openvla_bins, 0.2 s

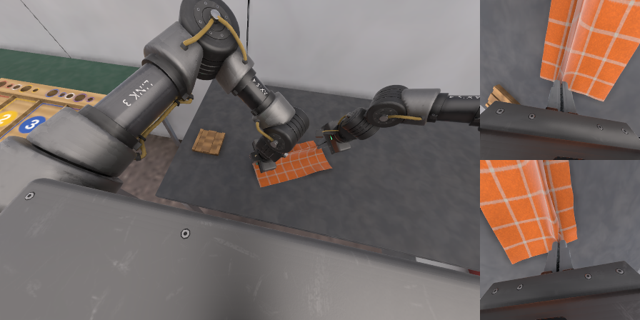R 339 -61 676, -9 22 97, -27 -94 19, 2. L 73 5 637, -8 23 97, 26 94 -20, 2. Base. Head 12 60. Camera 1401, 0 -50 -87

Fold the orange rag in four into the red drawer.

127 128 138 114 131 128 0 127 128 138 115 132 126 0 128 128 128 128 128
